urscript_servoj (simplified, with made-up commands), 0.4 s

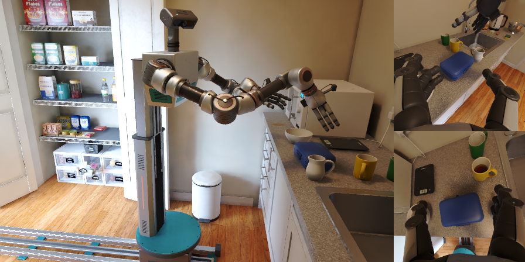R joints 69 14 -50 73 46 -75 129, 833 -112 1161, 58 29 -76, 16 -96 -24, 126, tips 0 -75 145, 23 74 147, 0 74 147, -23 74 147. L joints 49 41 -71 127 1 -52 152, 614 66 1156, 80 -52 -31, -54 -84 0, 85, tips 0 57 145, 23 -77 145, 0 -46 147, -23 -41 147. Torso joints 805. Base. Camera 666 -1428 1493, -30 90 -32, 95 32 1
right: servoj([1.2002, 0.2459, -0.8778, 1.2740, 0.7975, -1.3119, 2.2481])
right: rq_move(0)
right: set_thumb([0.000, -0.075, 0.145])
right: set_index([0.023, 0.074, 0.147])
right: set_middle([0.000, 0.074, 0.147])
right: set_ring([-0.023, 0.074, 0.147])
left: servoj([0.8466, 0.7241, -1.2334, 2.2190, 0.0258, -0.9097, 2.6476])
left: rq_move(82)
left: set_thumb([0.000, 0.057, 0.145])
left: set_index([0.023, -0.077, 0.145])
left: set_middle([0.000, -0.046, 0.147])
left: set_ring([-0.023, -0.041, 0.147])
set_torso([0.805])
set_base([0.000, 0.000, 0.0000])

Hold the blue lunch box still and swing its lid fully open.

right: servoj([1.1971, 0.2467, -0.8754, 1.2783, 0.7947, -1.3133, 2.2489])
left: servoj([0.8418, 0.7231, -1.2305, 2.2204, 0.0232, -0.9101, 2.6454])
left: rq_move(84)
left: set_thumb([0.000, 0.056, 0.145])
left: set_ring([-0.023, -0.042, 0.147])
set_torso([0.761])
set_base([0.000, 0.000, -0.0001])
